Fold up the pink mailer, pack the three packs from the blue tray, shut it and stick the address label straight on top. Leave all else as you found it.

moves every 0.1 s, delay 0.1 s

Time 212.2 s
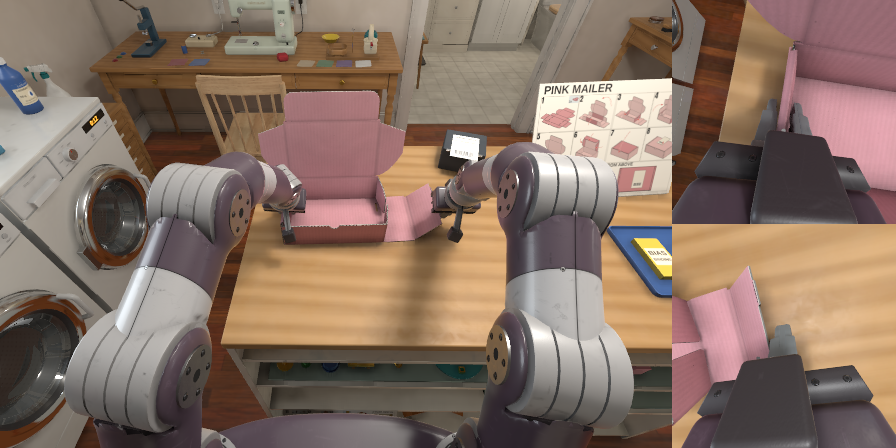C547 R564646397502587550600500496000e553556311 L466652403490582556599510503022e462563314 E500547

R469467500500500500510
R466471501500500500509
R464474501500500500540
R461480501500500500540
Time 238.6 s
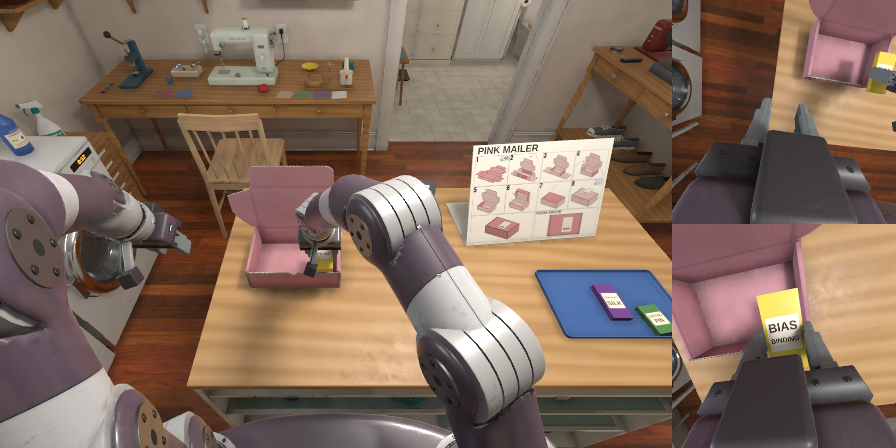C547 R488669381501594533600498500052e515570315 L420629352502592539600498498036e445539276 E500547

R448500515
R451503514501500502500
R461517513
R474533511
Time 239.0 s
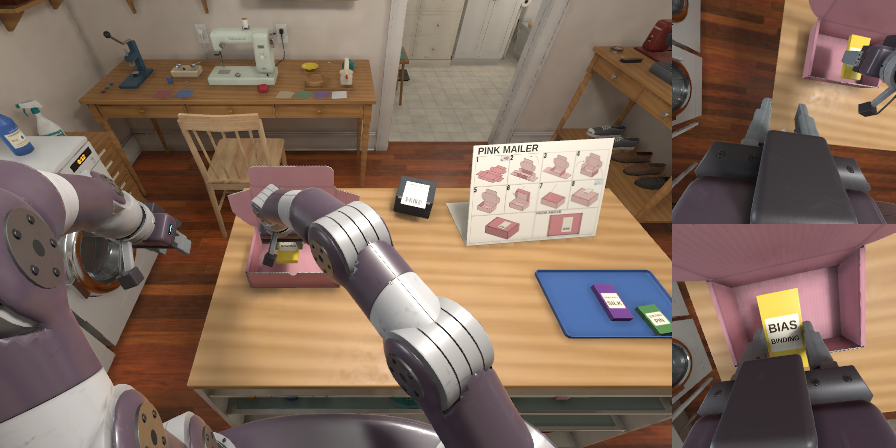C547 R464670388501594533600499500052e501590319 L420629352502592539600498498036e445539276 E500547

R487544508
R496547506
R500539504
R500527503
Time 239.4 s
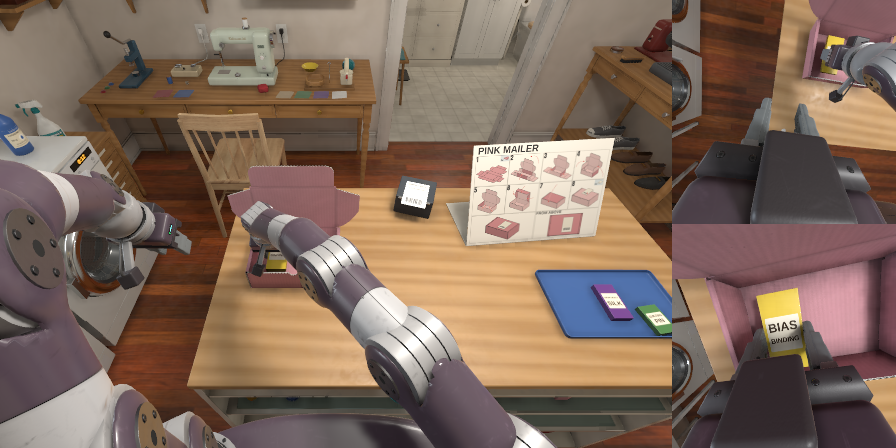C547 R459687391501594533600499500052e498606322 L420629351502592539600498498036e445539275 E500547

R500513501
R501504499501500500514
hold
hold
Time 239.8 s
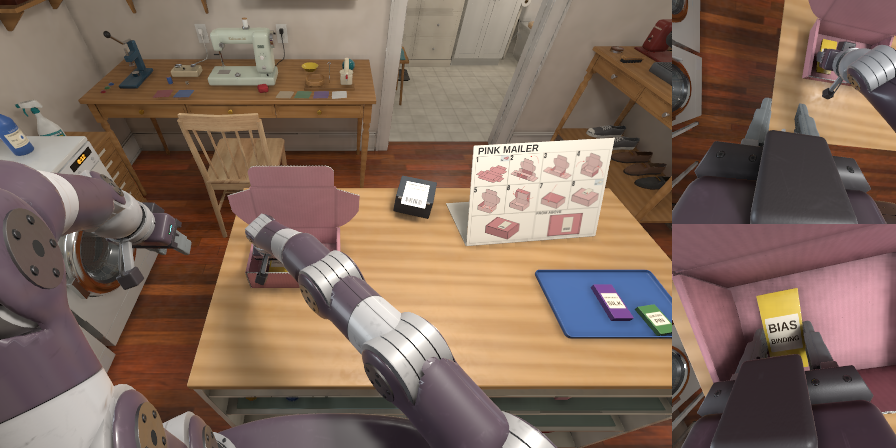C547 R459695392500594534600500500064e498614322 L420629351503592539600498498036e445539276 E500547

hold
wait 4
R503499499
hold
hold
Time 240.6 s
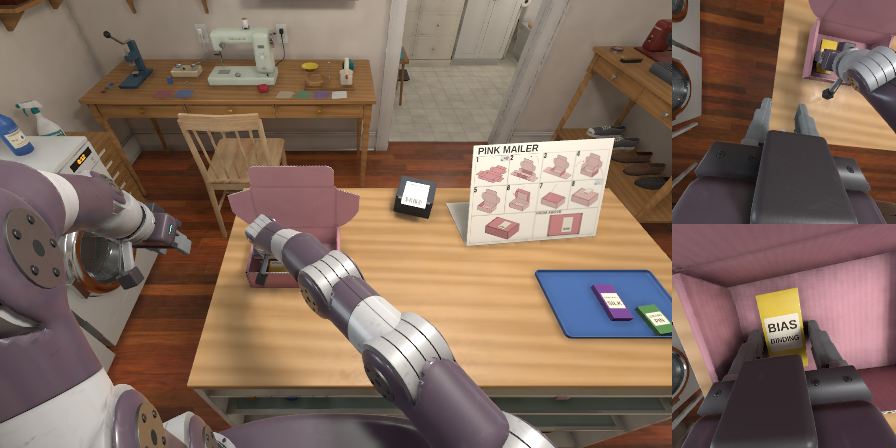C547 R459695392500594534600500500066e498614322 L420629352503592539600498498036e445539276 E500547

hold
R501475497 L496499499
R502452494 L492499499501500500500
R505445492 L490498498
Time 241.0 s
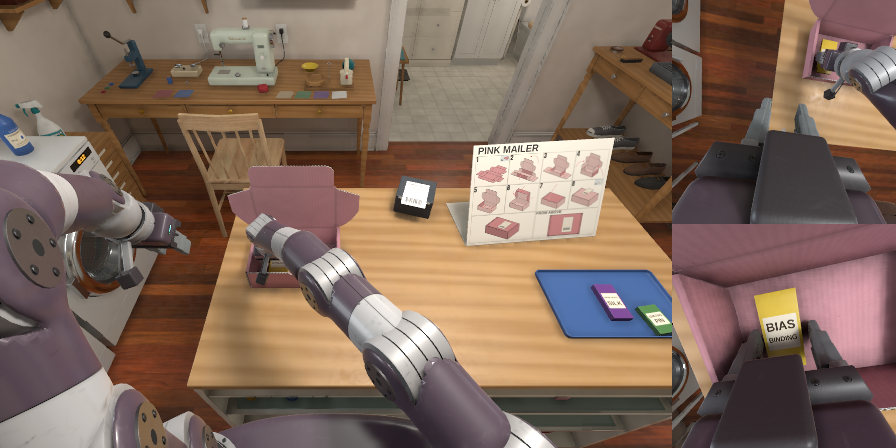C547 R459688392500594535600500500066e499603321 L418629352503592539600498498036e444539276 E500547

R512450490 L490498498501500501500
R529466488499499500500 L491499499502499501500
R546484485 L491499499
R554494483499499500500 L491499499
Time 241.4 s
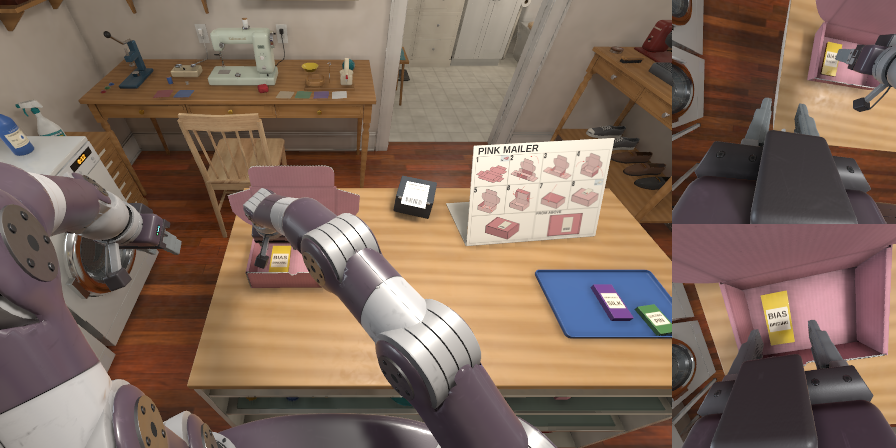C547 R468671388499594535600500501066e506582318 L414629352502591541600498498036e443540277 E500547

R554496482 L490499499501500500500
R554496482500499499500e526468495 L490499499502500500500e497502502
R554497482 L489499498e496502501
R554497483499499499500 L490499498e496502501
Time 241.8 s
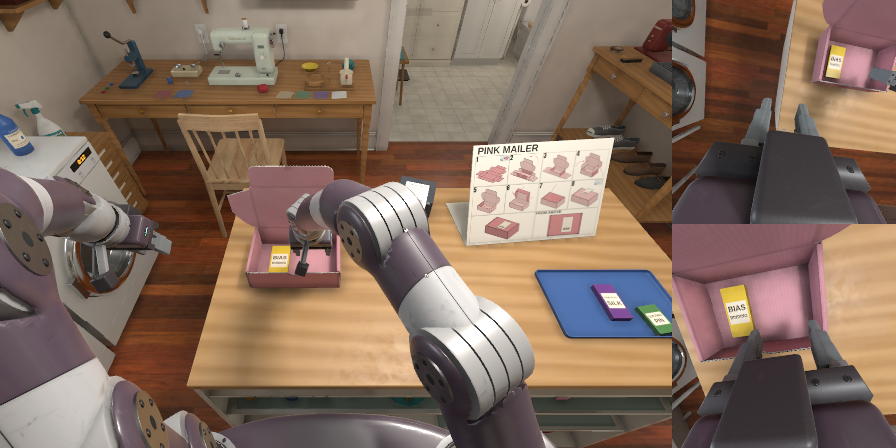C547 R490670381499594535600500503066e518568315 L409629352502590543600498498036e440541277 E500547

R555497483 L490499499501499501500e496502501
R555497483497499499500 L491499499e496501501
R554498482495499499500e516491498 L490499499501500501500e495500503
R554498483494500499500 L490499499502500500500
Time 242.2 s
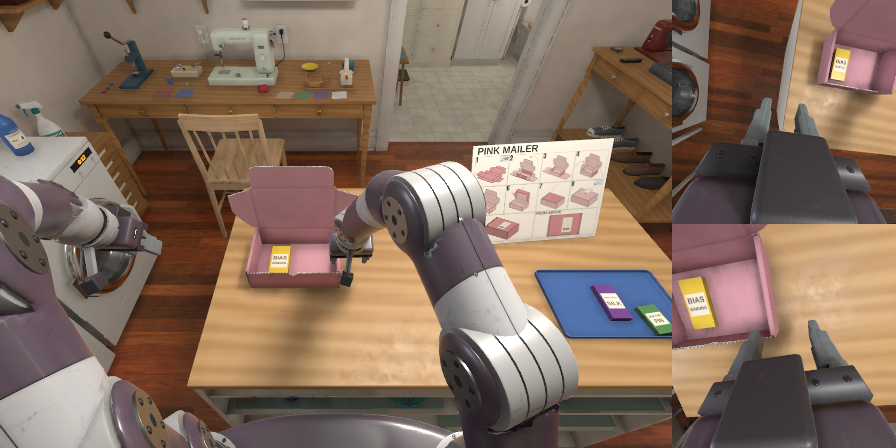C547 R510669375498594533600500505066e527562313 L404629351502590544600499499036e439542278 E500547

R555498483494500499500 L490499499
R555498484494499500500 L490499499
R555499485495499500500 L490498499501500501500
R555500486497499501500 L490499499502499501500
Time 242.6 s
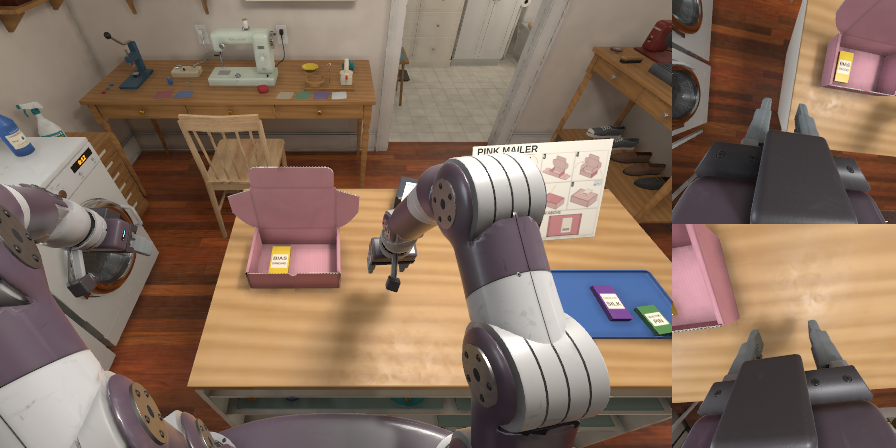C547 R536669367498597525600500506066e543557311 L399630352502589545600499498036e436542279 E500547

R556501485498499502500 L490499499
R555501486 L490499499
R555502486500500501500 L489498498501500500500
R555502487503499501500 L490499499
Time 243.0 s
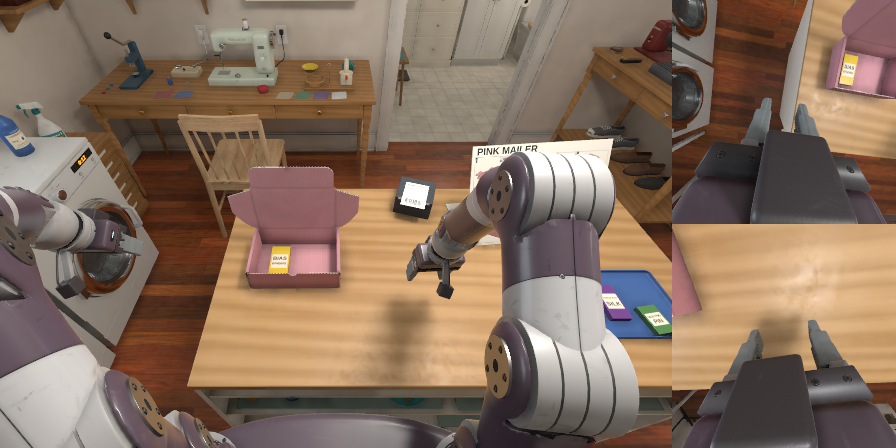C547 R559670362495597523600503507066e557556309 L394630351501588547600499499036e433543280 E500547

R555501486505499500500 L490499499501500501500
R555501486505499499500 L489499499502500501500
R555501486505499498500 L489499498
R555502486505500497500 L489499499501499500500
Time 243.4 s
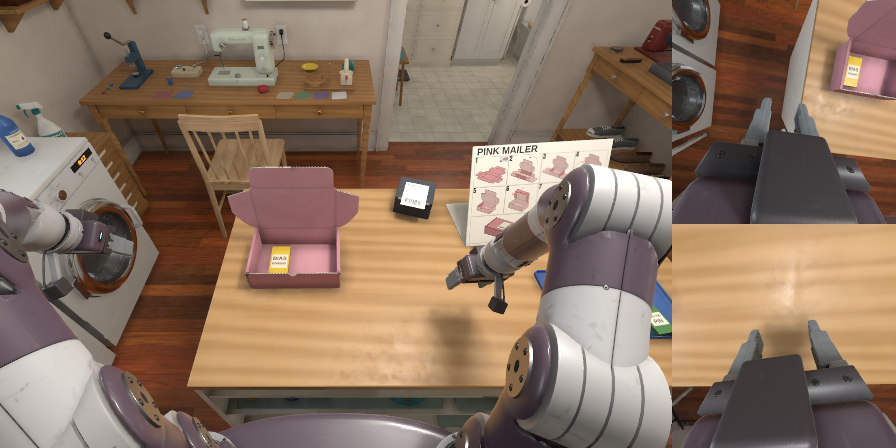C547 R582670357494595529599504509066e570559303 L389630351501587549600499499036e431544281 E500547

R555502487505500497500 L490499499501499500500
R555502486 L490499499
R555501486501499498500 L489499499502500501500
R555501486 L489500499
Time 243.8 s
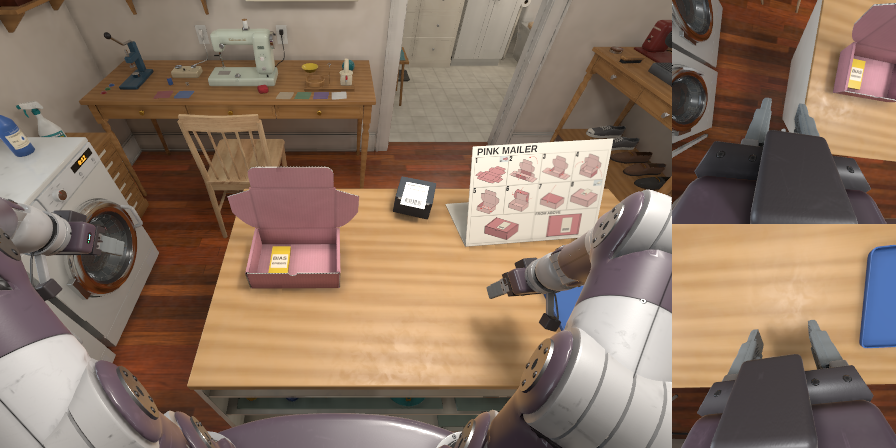C547 R606671351495594534599501510066e582563298 L385629352501587550600499499036e428545282 E500547

R555501486499499499500 L489500499
R555502486 L489499499501499500500
R554502486500500499500 L489499498
R554501486500499499500 L489499499502500500500
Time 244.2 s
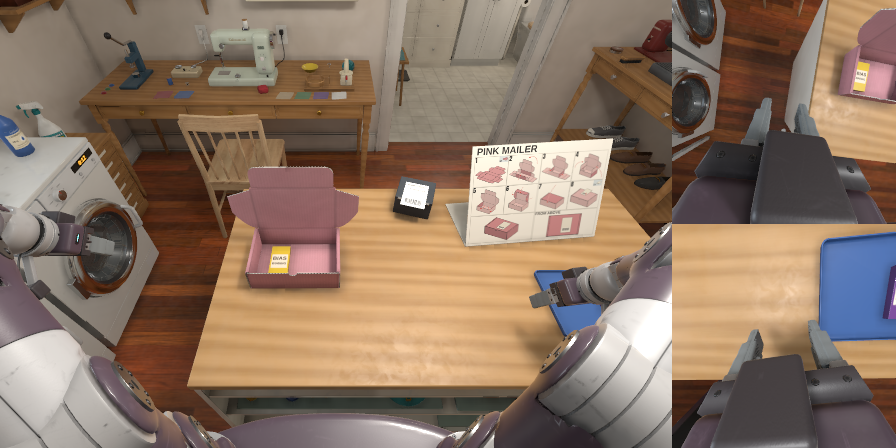C547 R626672347495594534599501512066e592568296 L380630351501586551600499500036e426546282 E500547

R554501486 L489499499
R554502486 L489500498501499501500
R550501487500500499500 L489499499501499501500
R532500491
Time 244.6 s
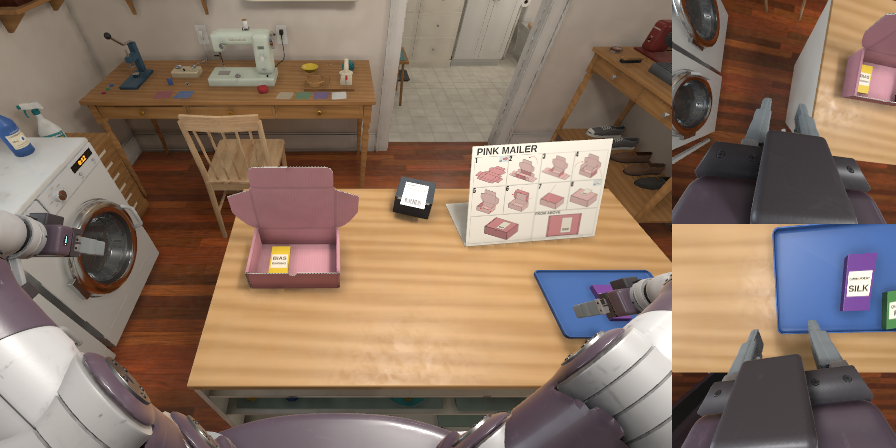C547 R652673341494594533599501514066e607580293 L375630351500585553600500500036e423548283 E500547

L497500499
R501499499
hold
hold
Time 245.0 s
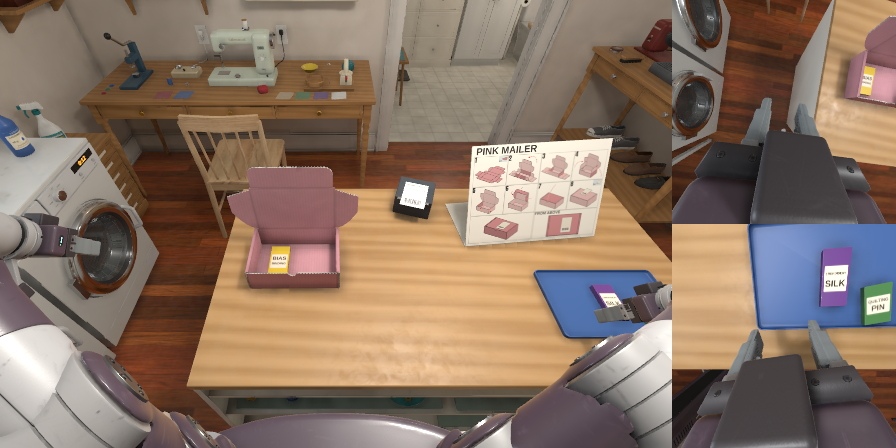C547 R657673340495594534599501514066e608582292 L374630351500585553600500501036e422548283 E500547

hold
R499499499
hold
R499499500
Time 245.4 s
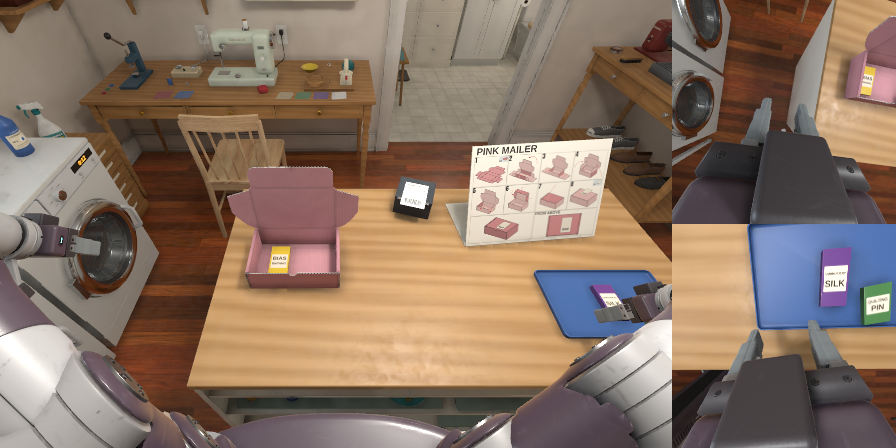C547 R657673340495594534599500514066e608582292 L374630351500585553600500501036e422548283 E500547

hold
hold
hold
B500496500
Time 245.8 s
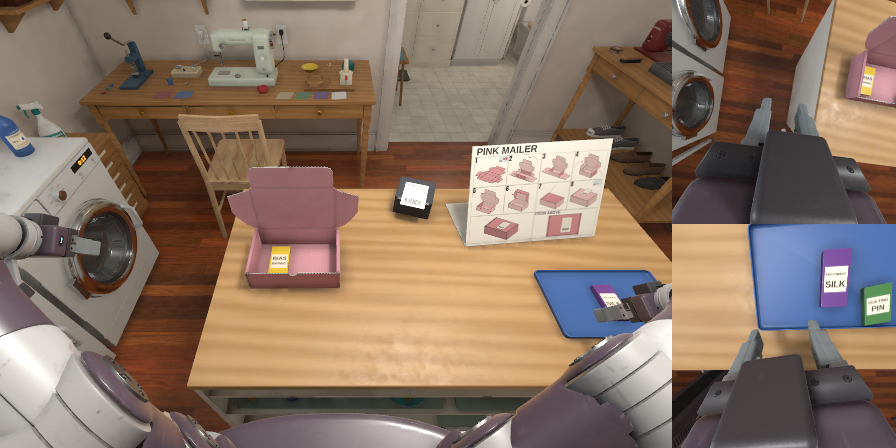C547 R657673340495594534599500514066e608582292 L374630351500585553600500501036e422548283 E500547

B500486500
B500471500
B500458500
B500448500
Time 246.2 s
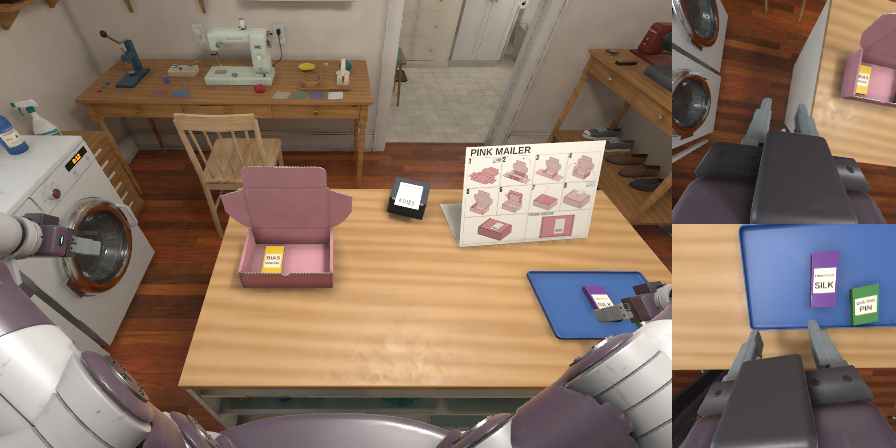C547 R659672340496594534599499514066e609582292 L375631351500585553600499501036e423548283 E500547

B500443500
B500442501
B499446501
B499454500
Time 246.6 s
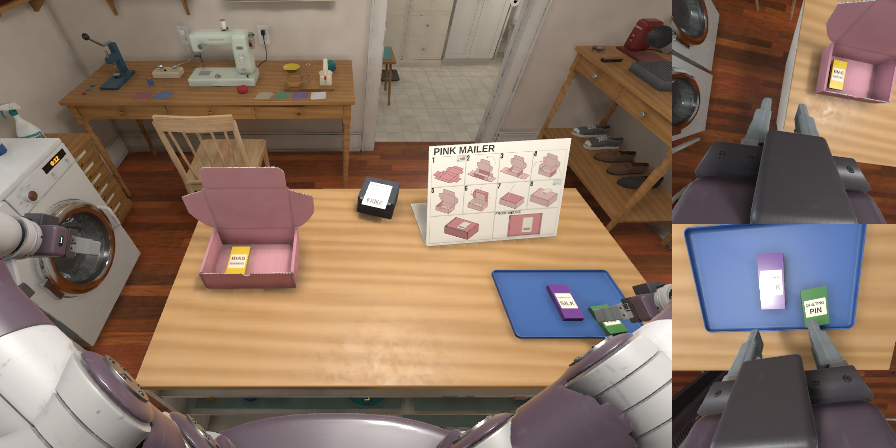C547 R657674340495594534599501514066e607582292 L374629351499585553600500501036e421548283 E500547

L497500498 B500466500
B500480500
hold
R495497499
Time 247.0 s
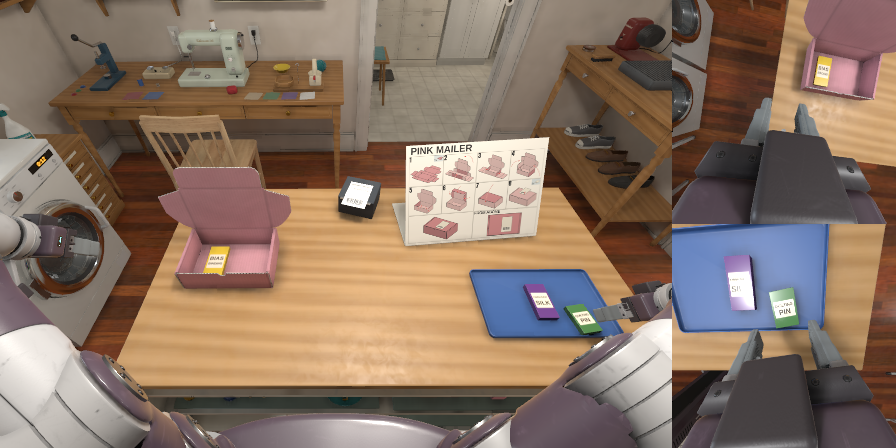C547 R655674340495594534599501514066e606581292 L373629351499585553600500501036e420548283 E500547

hold
hold
hold
hold
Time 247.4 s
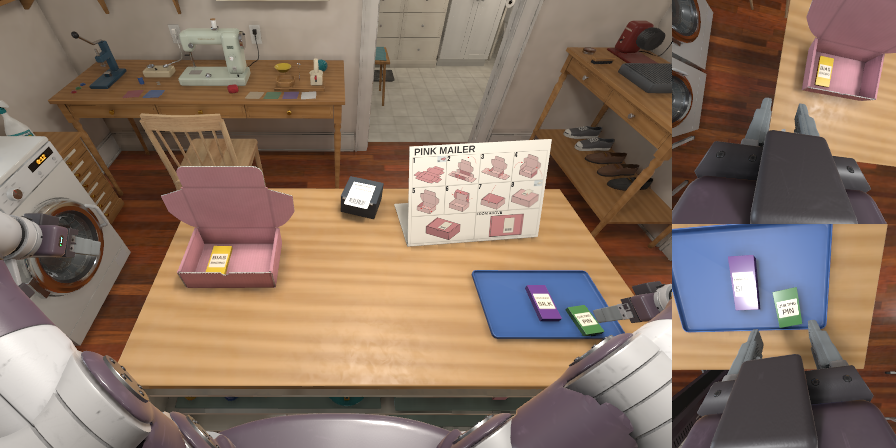C547 R657673340495594534599500514066e609582292 L374630351500585553600500501036e423548283 E500547

hold
hold
R498518506500499500500
R499537512500498500500
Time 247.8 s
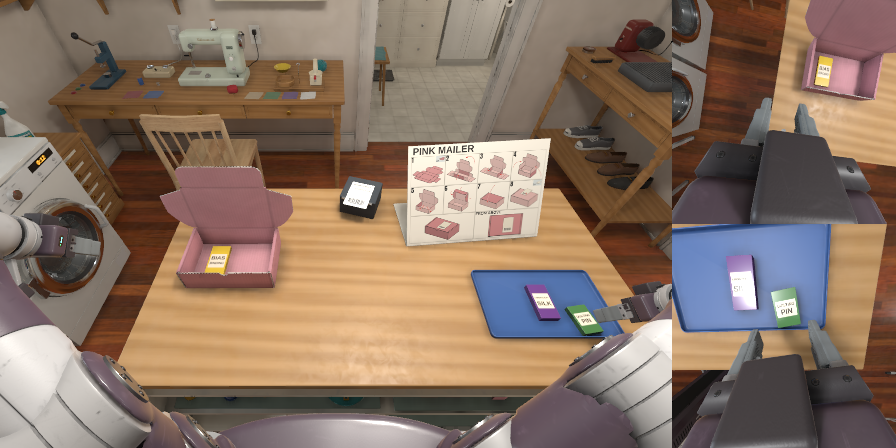C547 R657674340495594534599500514066e609582292 L374630351500585553600500501036e423548283 E500547

R500540513
R500532511501499499500
R498527509501500499500
R497523507
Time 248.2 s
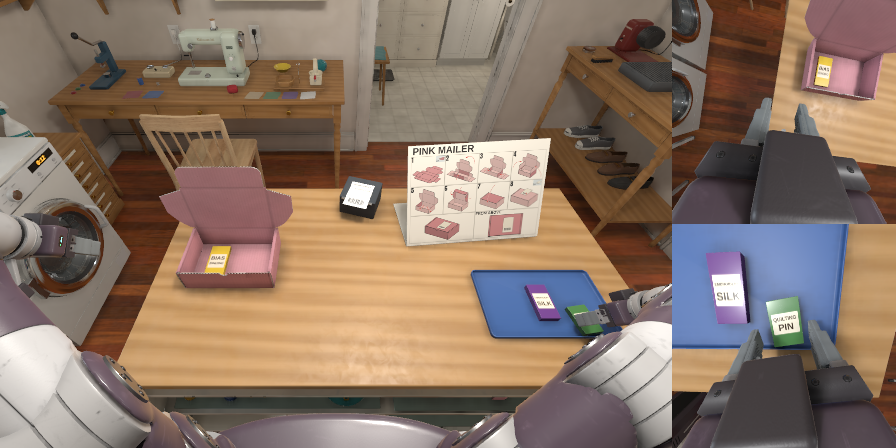C547 R656692346494594533599500516066e611597297 L374629351500585553600500501036e422548283 E500547

R498513504
hold
hold
R499499499
hold
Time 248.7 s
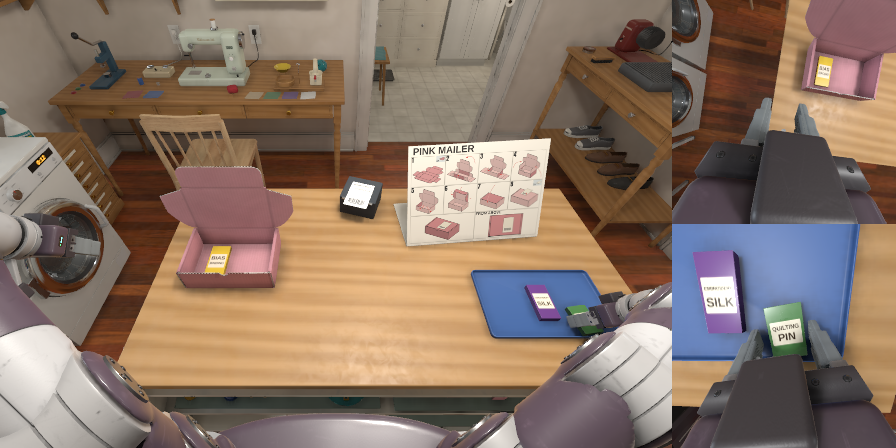C547 R656695347495594534599500516066e612600298 L374630351500585553600500501036e422548283 E500547

R499499499500500500460
R500499499500500500460
R500499499500500500460
R499499499500500500490
R499499499500500500490
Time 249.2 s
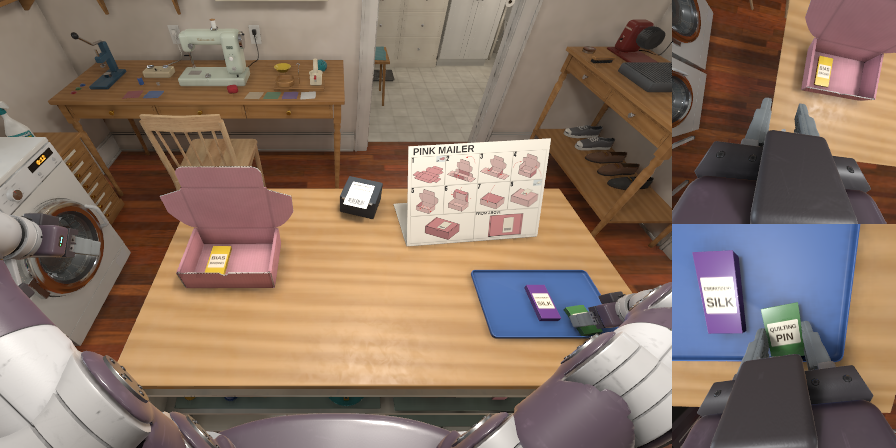C547 R656695347495594534599500516049e612600298 L374630351500585553600500501036e422548283 E500547

R499499499500500500490
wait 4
R499476499
R495455499
R478456502
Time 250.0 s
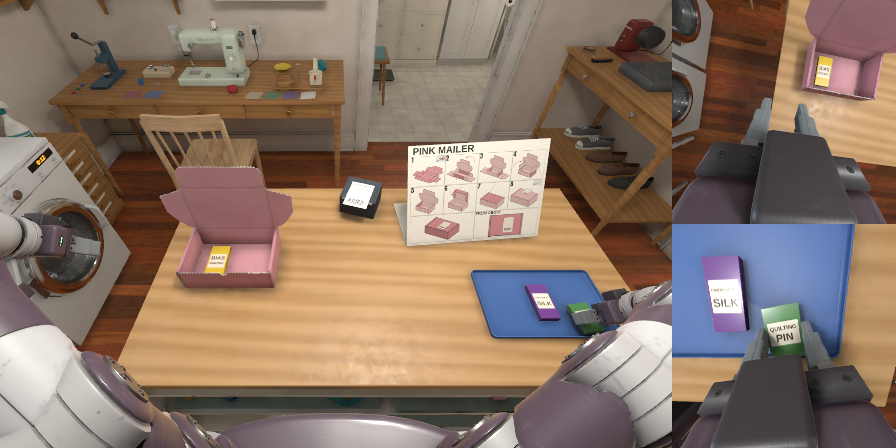C547 R656689347495594534599500515049e611598298 L374629351499585553600500501036e422548283 E500547

R460472504
R450484506500501500500
R446492506500501501500
R444495506500501501500
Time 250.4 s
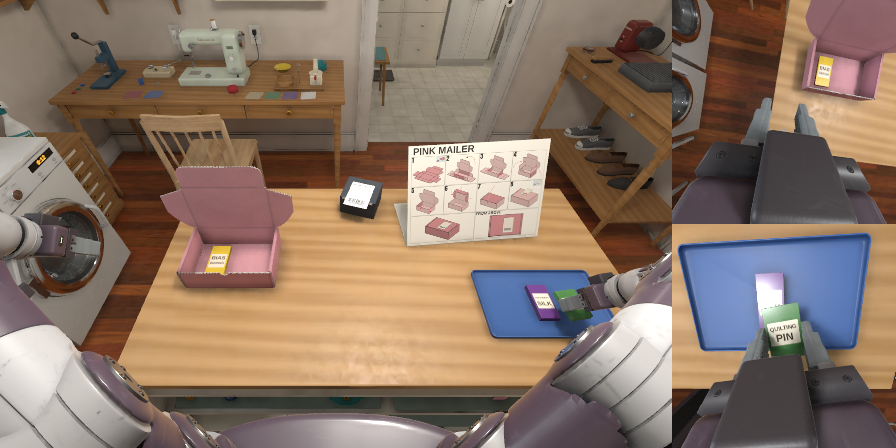C547 R639679349496594534599499514049e602580298 L374630351499585553600500501036e423548283 E500547

R445495506
R444495506500500501500
R444495506500501501500
R444495505498501502500
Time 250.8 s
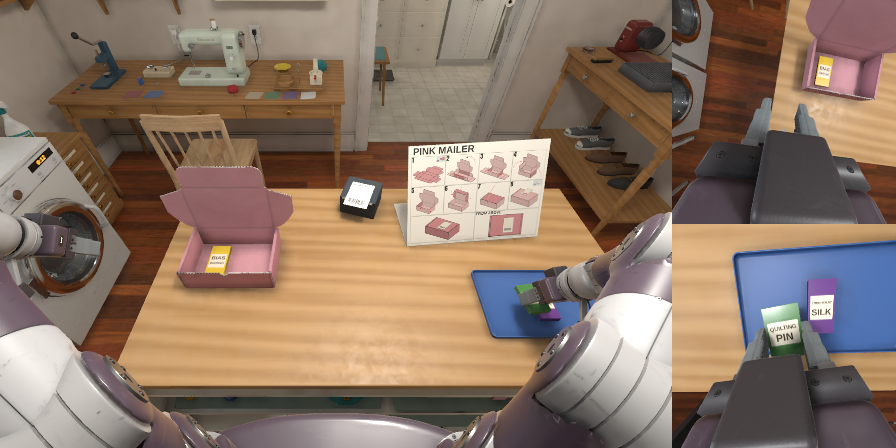C547 R613677353497594534599499512049e585569301 L374630351499585553600500501036e423548283 E500547

R445495505496501503500
R446496506496501504500
R445496507496500504500
R445495506495500502500
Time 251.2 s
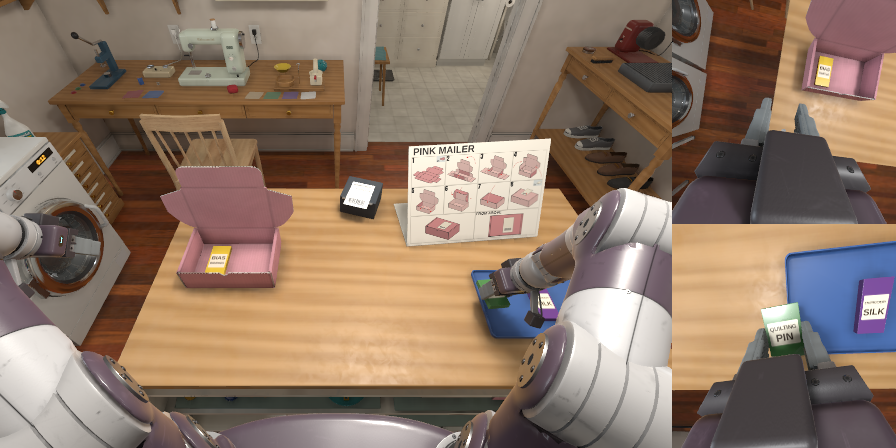C547 R592676355494596529599503510049e576564303 L374630351499585553600500501036e423548283 E500547

R445495506494501501500
R445495506494501501500
R445496506495501500500
R446496506496501499500
